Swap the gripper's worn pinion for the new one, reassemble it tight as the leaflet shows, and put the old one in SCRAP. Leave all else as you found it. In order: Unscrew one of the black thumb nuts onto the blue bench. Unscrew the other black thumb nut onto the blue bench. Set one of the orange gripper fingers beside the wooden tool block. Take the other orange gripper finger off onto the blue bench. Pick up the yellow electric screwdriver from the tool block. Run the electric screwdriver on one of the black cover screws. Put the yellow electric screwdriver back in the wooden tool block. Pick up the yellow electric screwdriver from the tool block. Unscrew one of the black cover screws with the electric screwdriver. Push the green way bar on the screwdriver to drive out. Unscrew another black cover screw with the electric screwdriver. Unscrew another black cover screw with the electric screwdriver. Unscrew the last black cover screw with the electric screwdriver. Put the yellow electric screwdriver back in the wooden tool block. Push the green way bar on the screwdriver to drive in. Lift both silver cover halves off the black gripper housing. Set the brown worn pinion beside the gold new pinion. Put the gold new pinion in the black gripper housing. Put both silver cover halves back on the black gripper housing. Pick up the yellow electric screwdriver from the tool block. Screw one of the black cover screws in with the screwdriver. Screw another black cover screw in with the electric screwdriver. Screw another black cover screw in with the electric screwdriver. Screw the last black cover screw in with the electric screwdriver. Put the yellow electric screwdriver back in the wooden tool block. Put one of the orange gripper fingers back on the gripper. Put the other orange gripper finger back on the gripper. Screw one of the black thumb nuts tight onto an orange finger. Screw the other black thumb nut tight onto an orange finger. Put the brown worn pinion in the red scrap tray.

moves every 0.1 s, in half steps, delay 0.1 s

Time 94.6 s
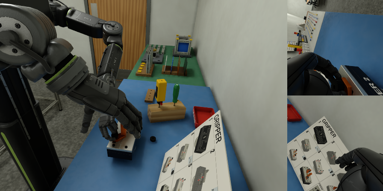C531 R485554313500600500600500509081t513490603i518589604m503590605r489590602l476588586e390528297 L474614370545589497509498600021t512476604i520443605m505441605r492466552l482467547e460547462

L501492493496368496500r500500498l500500498e431590418
L500494494498386496500i499507498r500500498e437562412
L495496493499402499500e471472391
L499496499500450497500t500493498i499504499m500503499e507426423
L500494506500526497500t501500500i500499500m500501500r500500501l500500501e529454510
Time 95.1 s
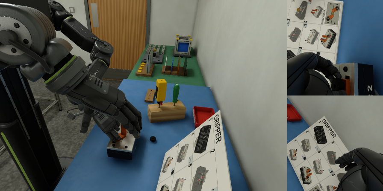C531 R484554313500600500600500509081t513490603i518589604m503590605r489590602l476588586e390528297 L474614369532590531433499574021t513475604i520443605m505441605r492467550l482467545e451557447

L498496511501594499500t501501500m500499500e535502593
L497496516500632500500t500501500i500498500m500498500
L495498517499644499500t499501500i500498500
L495498514499648501500e550398555
L498496509497620500500t499499500m500505500r499500505l500500504e540380506
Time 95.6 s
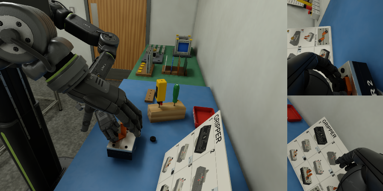C531 R485554314500600500600500509081t513490603i518589604m503590605r489590602l476588586e390528297 L474614370545589509484498599025t514477604i520440605m506439605r492467551l482467546e458549460

L506492505t499498499i500501500m500502499e522414493
L500494500496502502500t500492498i499504500m500504499r500499502l500500502e500502506
L494496498497438503500t500486496i499506499m499505498r500500498l500500498e478582513
L496496496499390501500t501485496i499506499m499506498l501500498
L500494494499364499500r500500498l501499498
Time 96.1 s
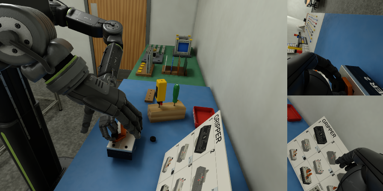C531 R485554313500600500600500509081t513490603i518589604m503590605r489590602l476588586e390528297 L474614370545589495514499599021t512476604i520442605m505441605r492466554l482467548e460546463

L501492493497364497500i499506499m500507498r500500498l501499498e432596420
L501494493498380496500r500500498
L497498492500398497500i499507498r500500498l500500498e464488396
L499496499500436497500t500492498i500504499m500504499l500500499e502426411
L500496506500512497500t500499500i500501500m500501500r500500501l500500501e528444493
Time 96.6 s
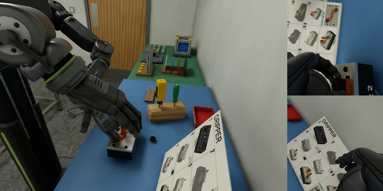C531 R484554313500600500600500509081t513490603i518589604m503590605r489590602l476588586e390528297 L474614369531590532431499572021t513475604i520442605m505441605r492467551l482466545e451553444

L501496511500582497500t501501500i500498500m500499500e534494579
L497496516499626499500t501501500i500498500m500498500e541504619
L497496516499642499500i500498500e546466608
L495498514500646500500e549412565
L498496511499628501500t499500500m500505500r500500504l500501504e542380516
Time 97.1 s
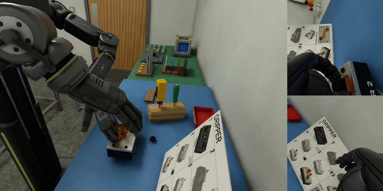C531 R485554314500600500600500509081t513490603i518589604m503590605r489590602l476588586e390528297 L474614370544589510480499598025t514477604i520439605m505439605r492467552l482466547e458550459

L503494505496578502500t499499500i500501500m500501500e525406493
L501492501496516502500t500493499i500504500m500503499r500499502l500500502
L497496497497448500500t501487497i499506499m500505498r500500498l500500498e481570512
L496496496499398499500t501486496i499506499m500506498l501500498
L500494494497368497500t502485495i499507498m500508498r500500497l501500498e446612455
